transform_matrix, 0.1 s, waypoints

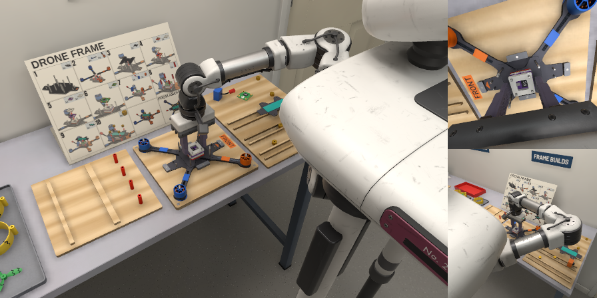R 628 112 54, 0 0 -100, -1 100 0, 48. Base. Camera -48 486 800, 58 -41 -70, -56 -83 2
matrix: -1.000 -0.011 -0.001 0.628 -0.011 1.000 -0.001 0.112 0.001 -0.001 -1.000 0.054; gripper: 0.048
base: 0.000 0.000 0.000

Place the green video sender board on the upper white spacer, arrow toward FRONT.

matrix: -0.990 0.141 0.004 0.637 0.141 0.990 -0.002 0.096 -0.004 -0.002 -1.000 0.091
